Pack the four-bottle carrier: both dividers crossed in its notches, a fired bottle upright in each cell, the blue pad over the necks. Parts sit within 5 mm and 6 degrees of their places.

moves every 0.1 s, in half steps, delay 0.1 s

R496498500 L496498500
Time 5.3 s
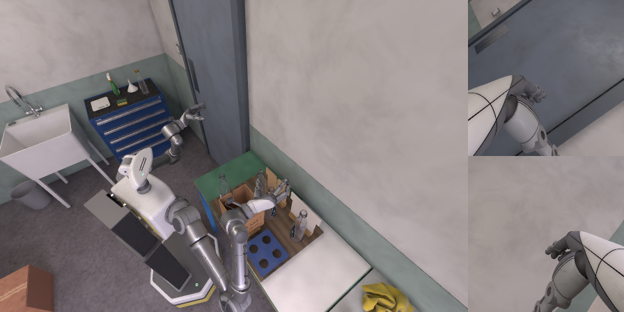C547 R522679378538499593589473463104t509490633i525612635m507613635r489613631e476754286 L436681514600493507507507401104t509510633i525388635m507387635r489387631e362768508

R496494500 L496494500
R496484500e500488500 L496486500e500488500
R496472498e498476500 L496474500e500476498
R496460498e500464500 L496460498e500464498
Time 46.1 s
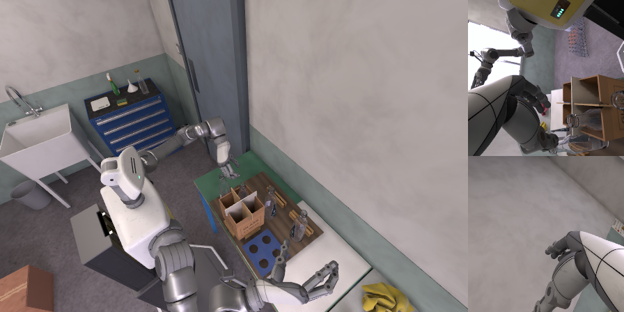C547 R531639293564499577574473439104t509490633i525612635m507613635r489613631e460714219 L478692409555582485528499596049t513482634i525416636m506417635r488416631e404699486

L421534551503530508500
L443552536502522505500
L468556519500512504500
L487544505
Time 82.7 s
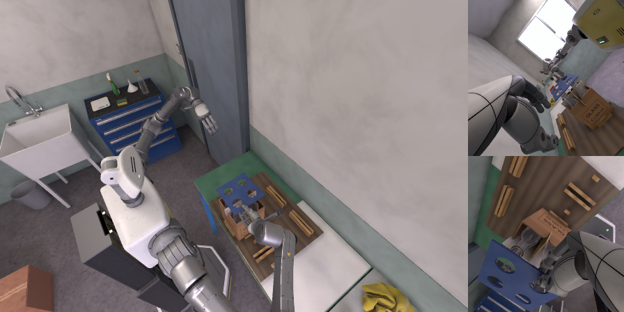C547 R491711365449511585509599492000t517542634i525557636m506557635r489558631e502698240 L451682469539587470467543584049t513482634i525417636m506416635r488416632e354693496

R498542499t499516494
R498546499t499516494
R498542499495500498500t499516494
R496534498487500494500t499516494r500499500
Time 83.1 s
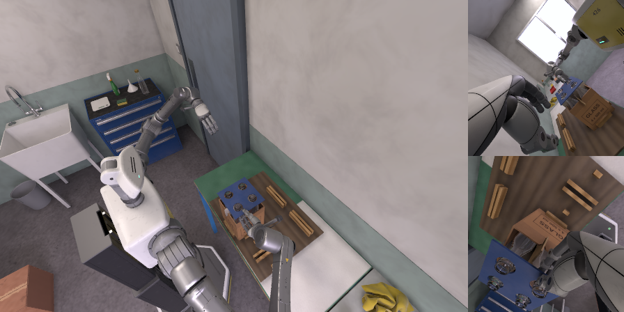C547 R491721364449511586508599492000t517542634i525557636m506557635r489558631e500702239 L451682469538587471467543584049t513482634i525417636m506416635r488416632e354693496

R496518498479500489500t499518493i498491496
R498506499474500484500t499521492i497489496m500496498r500498499
R498500499475500482500t499523490i497488495r500497499
R498498499478500486500t499519492i498489496
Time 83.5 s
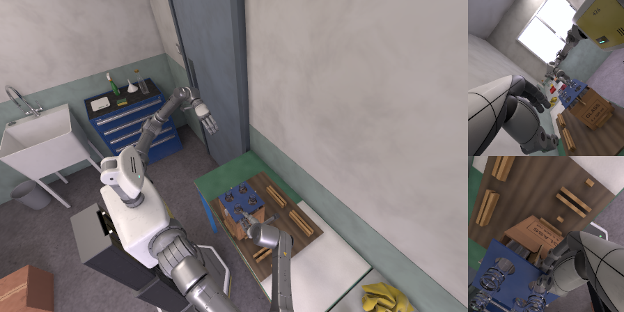C547 R491725364451525583515597479000t517542634i525557636m506558635r488558631e505697243 L451682469538588471467543584049t513482634i525417636m506416635r488416632e354693496

R499498497486500492500t498515494i498491496m500497498r500498499
Rt498515494r500497499
Rt498515494
Rt498515495
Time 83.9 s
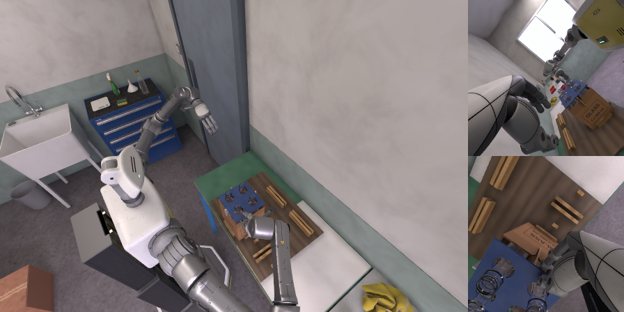C547 R491726364453537580522593469000t517542634i525558636m507558635r488559631e509692247 L451682469538587471467543584049t513482634i525417636m506416635r488416632e354693496

Rt498515495r501496498
Rt498515495
Rt499508497i499495498m500498499r500498499
R498498499t500500499i500501500m500500501r499500500
Rt500499500m500501500r499501500
Rr500501500
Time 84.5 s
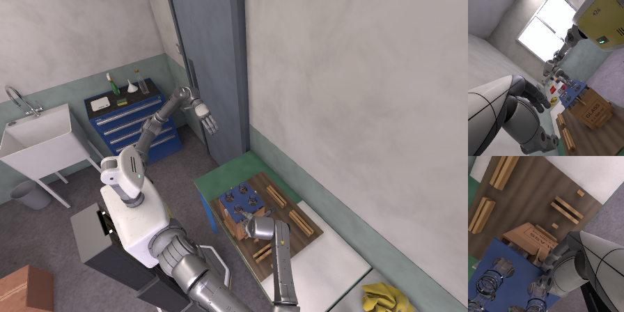C547 R491726364453537580522593469002t517540634i525559636m507559636r488559631e509692247 L451682469539587471467543584049t513482634i525417636m506416635r488416632e354693496

Rt500499500i500501500m500501499r500501500
Rm500502500r500502500
Rt499495500i500505500m500505500r500505500
Rt499495500i500506499m500505500r500506500
hold
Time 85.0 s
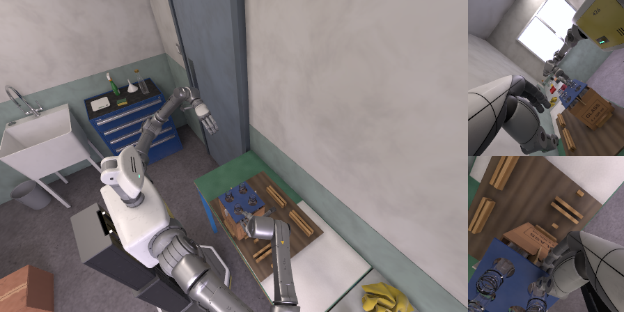C547 R491726364453537580522593469006t517538634i525561636m507561635r488562631e509692247 L451682469539587471467543584049t513482634i525417636m506416635r488416632e354693496

Rt500499500m500502500
R502498490
R510496476
R517494466t499496500i500504500m499505500r501504500
